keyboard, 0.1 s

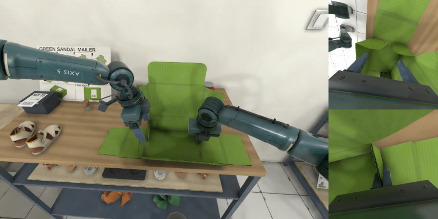R 146 474 417, 3 96 29, 100 0 -9, 3. L -70 369 376, 21 97 9, 5 -10 99, 84. Base. Head 4 38. Camera 497, 0 61 79, 100 0 0

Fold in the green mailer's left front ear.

R> x3 L> a1 w1 z20
